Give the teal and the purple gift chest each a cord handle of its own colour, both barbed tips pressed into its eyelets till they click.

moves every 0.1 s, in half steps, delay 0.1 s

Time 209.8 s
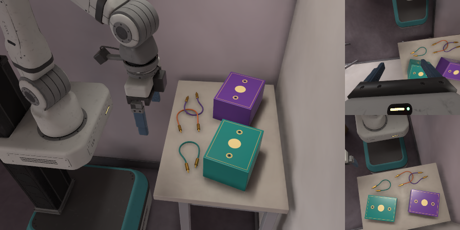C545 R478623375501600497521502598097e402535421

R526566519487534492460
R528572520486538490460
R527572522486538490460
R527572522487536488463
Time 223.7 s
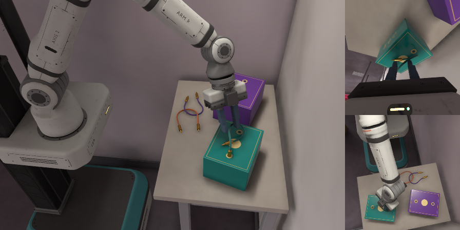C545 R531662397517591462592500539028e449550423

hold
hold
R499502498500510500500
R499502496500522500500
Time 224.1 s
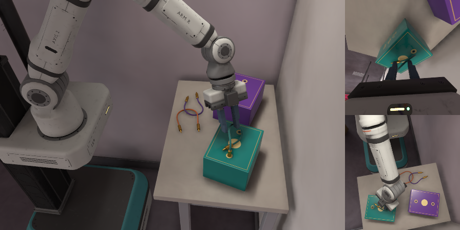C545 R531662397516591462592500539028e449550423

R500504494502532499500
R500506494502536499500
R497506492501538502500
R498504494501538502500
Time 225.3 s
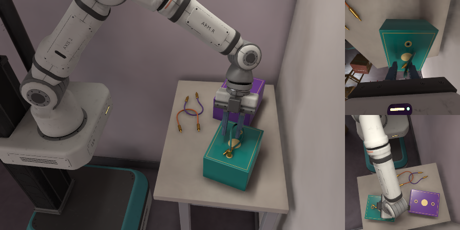C545 R530665394485591462593500463028e461559421

R501504496501538502500
R499506496501538502500
R499506496500538500500
R499506496500536500500
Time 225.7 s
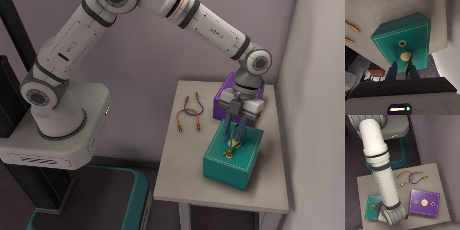C545 R530666393475591468580501440028e466563419

R501506497500536500500
R501508497500534500500
R499512498500522500500
R499516498500510500500
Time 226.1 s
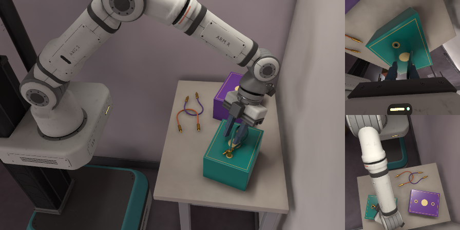C545 R530668393468591475563500422028e469567417

R500518500
R500516500
hold
hold
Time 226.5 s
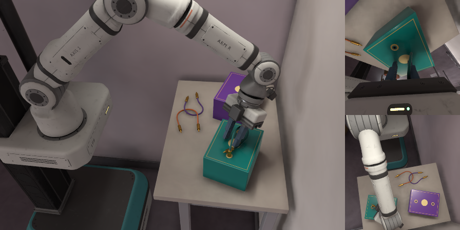C545 R530670392468591475561500421028e470568417

hold
R500510500503500501500
hold
hold
R500502506503496501500
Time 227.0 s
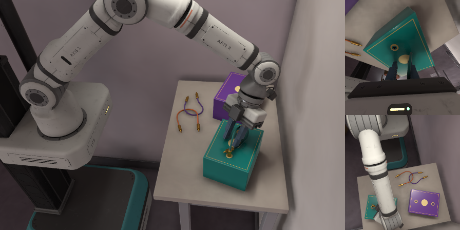C545 R530670392468591475560500420028e470568417

R498494513503492501500
R498494524503480501500
R498494532500470500500
R500496538500464500500
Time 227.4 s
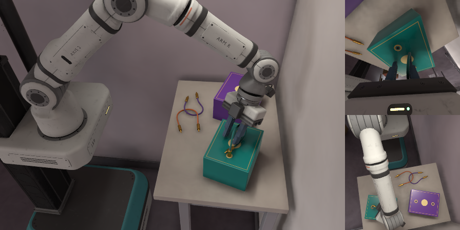C545 R530669395469591474565501424028e469567418

R501498540500462500500
R500498538502462499500
R500498536502464499500
R501498534500468500500
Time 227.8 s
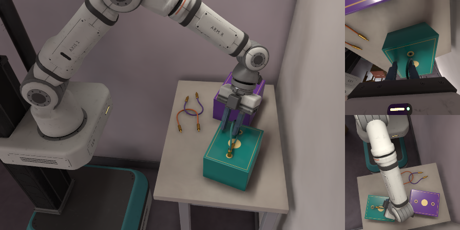C545 R530669402477591467583501444028e466564424

R501500527500476500500
R501500515500486500500
hold
R500498500
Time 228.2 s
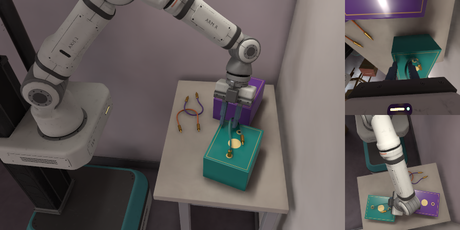C545 R530669408483592463591501459028e464562427

hold
hold
hold
R498490494500490500500
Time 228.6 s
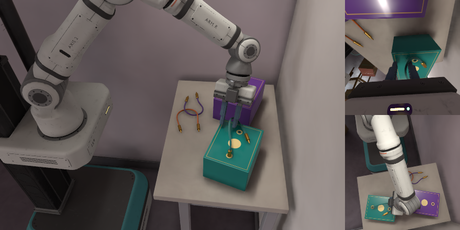C545 R530668408483592463591501459028e464562427

R495478487500478500500
R495466479499468498500
R493462475499464498500
R495458479500462500500
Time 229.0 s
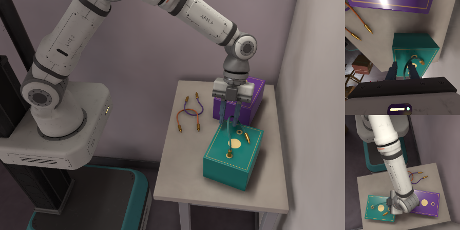C545 R530665406488592462596500472028e460558427

R495456485500460500500
R499456490500458500500
R499456492500458500500
R500456494500460500500
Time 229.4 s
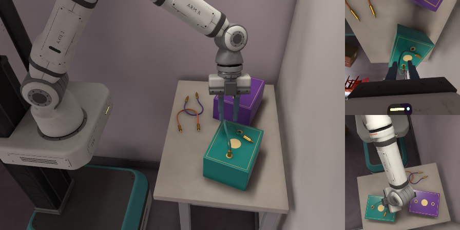C545 R529656402500592460600500500028e451551425

R500460494498460501500
R508472493500460500500
R518486492500460500500
R527496493500460500500
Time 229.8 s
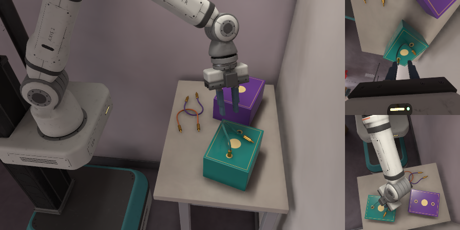C545 R530648401511592461596500528028e444547425

R532500493500458500500
R533502493500458500500
R531502491499460498500
R527502493499466498500
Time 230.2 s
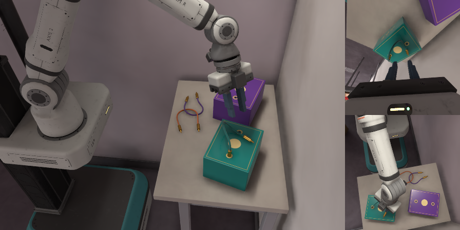C545 R536648399522592466583500555028e443547423

R520500495500472500500
R512500498500484500500
hold
hold
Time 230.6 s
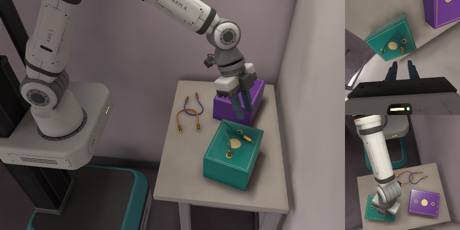C545 R540648398528592471571500570028e444547421

R503518497
R507540495
R510558492
R510564492
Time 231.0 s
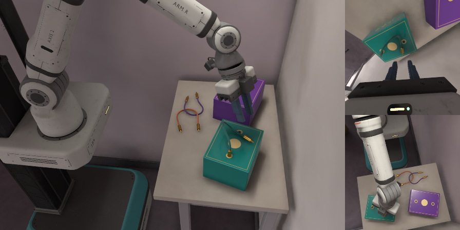C545 R541652398528591471571500570028e446548421

R510564492
R511562494
R507548495
R504534499
